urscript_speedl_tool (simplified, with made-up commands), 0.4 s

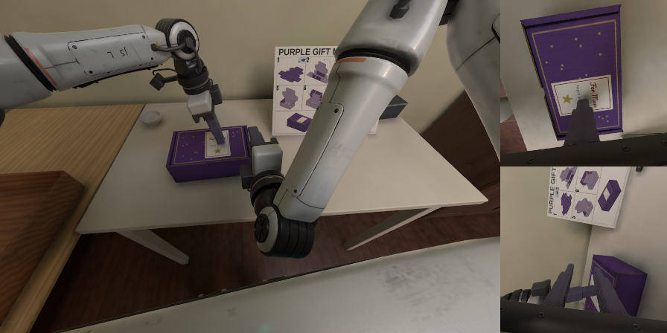R 8 292 317, -14 25 96, 3 97 -25, 40. L -92 353 386, 17 99 3, -14 0 99, 0. Base. Camera 1235, 0 78 62, 100 0 0

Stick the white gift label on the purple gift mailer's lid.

right: speedl(in_tool([0.065, -0.035, 0.009, 0.00, 0.00, 0.00]), a=5)
right: rq_move(175)
left: speedl(in_tool([0.003, -0.001, 0.010, 0.00, 0.00, 0.00]), a=5)
left: rq_move(255)
set_base([0.000, 0.000, 0.000])
